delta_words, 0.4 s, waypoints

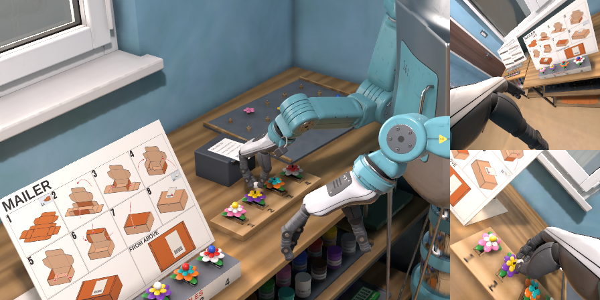R 39 891 1436, 1 100 0, -84 1 54, 6, tips 15 36 124, 24 56 126, 6 57 126. L 131 677 895, 0 100 -1, 100 0 1, 96, tips 15 12 123, 21 -106 124, 4 -106 125. Base. Camera 971, -2 49 87, 100 4 0

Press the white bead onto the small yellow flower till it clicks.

R left 3 down 6 near 4 tipaway 0 close 6t501508497i499496499m500495498 L right 0 B500500500
